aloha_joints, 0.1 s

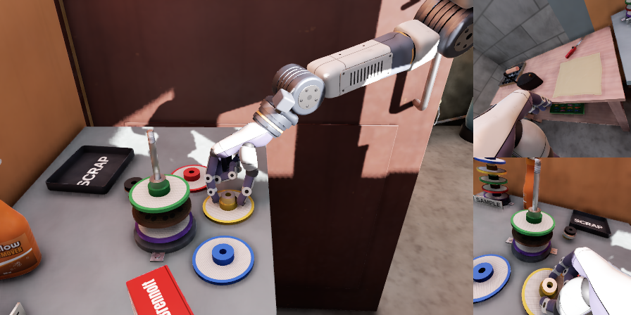R joints -22 15 12 98 15 -35 43, 413 -373 23, 29 31 -91, 74 -67 0, 17, tips 15 26 124, 15 70 125, 6 45 63, -10 43 56, -22 41 51. L joints 3 24 -16 125 10 -85 26, 466 208 216, 0 0 -100, -100 0 0, 96, tips 15 12 123, 21 -106 124, 4 -106 125, -13 -107 122, -28 -104 102. Torso joints 894. Base. Camera 663 61 410, -45 -73 -52, -85 53 -1
[0.053, 0.427, -0.278, 2.186, 0.179, -1.491, 0.461, 1.00, 0.015, 0.012, 0.123, 0.021, -0.106, 0.124, 0.004, -0.106, 0.125, -0.013, -0.107, 0.122, -0.028, -0.104, 0.102, -0.382, 0.257, 0.211, 1.704, 0.256, -0.613, 0.752, 0.18, 0.015, 0.026, 0.124, 0.015, 0.070, 0.125, 0.006, 0.045, 0.063, -0.010, 0.043, 0.056, -0.022, 0.041, 0.051, 0.894, 0.000, 0.000, 0.000]

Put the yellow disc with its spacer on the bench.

[0.053, 0.427, -0.277, 2.186, 0.179, -1.491, 0.460, 1.00, 0.015, 0.012, 0.123, 0.021, -0.106, 0.124, 0.004, -0.106, 0.125, -0.013, -0.107, 0.122, -0.028, -0.104, 0.102, -0.384, 0.262, 0.209, 1.705, 0.262, -0.613, 0.750, 0.27, 0.016, 0.016, 0.124, 0.015, 0.077, 0.125, 0.006, 0.044, 0.066, -0.010, 0.042, 0.058, -0.021, 0.041, 0.051, 0.894, 0.000, 0.000, 0.000]
